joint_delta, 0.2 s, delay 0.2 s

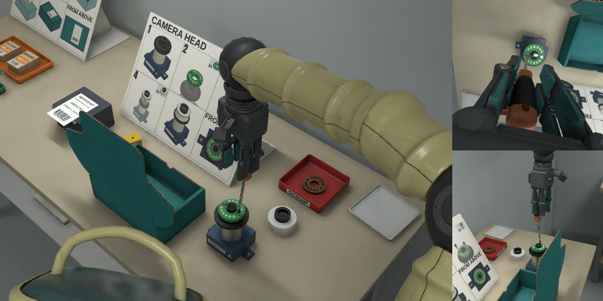R joints 147 5 59 95 -32 -72 79, 597 180 1059, 0 1 -100, 27 96 1, 30. Torso joints 434. Camera -58 -207 1832, 60 39 -70, 54 -84 1

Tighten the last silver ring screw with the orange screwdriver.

R590426381499643548918492 T499
